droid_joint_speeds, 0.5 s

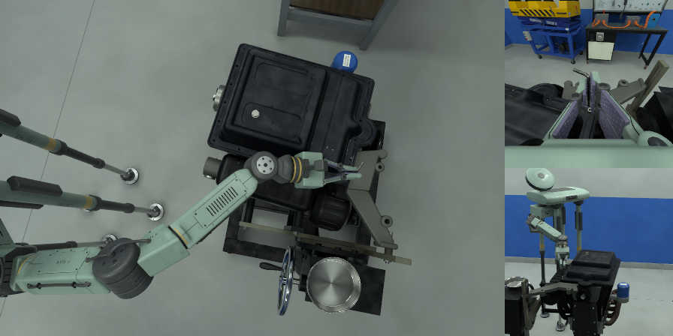R joints -54 116 -128 58 -126 41 92, 507 834 1030, 54 79 -31, 82 -57 -1, 4. Torso joints 617. Camera 476 552 1885, -14 9 -99, 56 83 0

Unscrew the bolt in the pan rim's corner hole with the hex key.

[-0.22, -0.20, 0.17, -0.38, -0.03, 0.44, -0.13, 1.00, -0.001]
